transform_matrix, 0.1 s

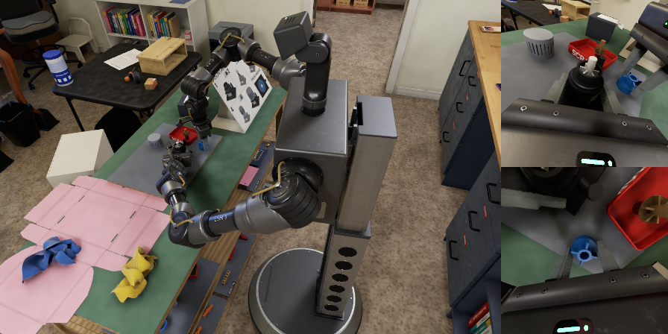R 517 -281 31, 1 0 -100, 64 -77 1, 46. L 600 -205 39, 31 -89 -33, -94 -33 0, 58. Base. Camera 37 776 968, 18 -70 -69, -98 -21 -4
right matrix: 0.772 0.636 0.005 0.517 0.636 -0.772 -0.003 -0.281 0.002 0.006 -1.000 0.031; gripper: 0.046
left matrix: 0.110 -0.943 0.313 0.600 -0.314 -0.332 -0.889 -0.205 0.943 0.000 -0.333 0.039; gripper: 0.058
base: 0.000 0.000 0.000

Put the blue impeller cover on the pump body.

right matrix: 0.773 0.635 0.007 0.517 0.635 -0.773 -0.003 -0.281 0.003 0.006 -1.000 0.031; gripper: 0.034
left matrix: 0.115 -0.942 0.314 0.601 -0.322 -0.335 -0.885 -0.204 0.940 0.001 -0.342 0.034; gripper: 0.046
